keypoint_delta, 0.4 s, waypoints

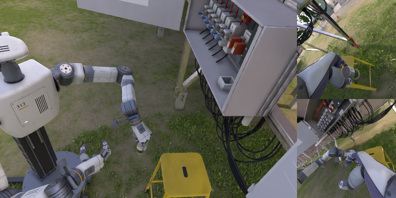R -166 734 499, -16 26 95, 99 0 16, 63, tips 15 8 125, 24 86 126, 6 85 125, -10 40 66, -21 39 60. L 32 912 638, 6 100 6, -64 -1 77, 21, tips 15 -22 124, 15 -71 125, 6 -45 63, -10 -42 56, -22 -42 51. Base. Camera 1796, 5 67 74, 100 -8 0

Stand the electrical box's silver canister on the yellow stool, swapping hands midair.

R500500500495499499504499501t500500500i500501500m500501500r500500500l500500500 L629580519504501487492500518t501486497i501514497m500500500r500500500l501500500 B500500500
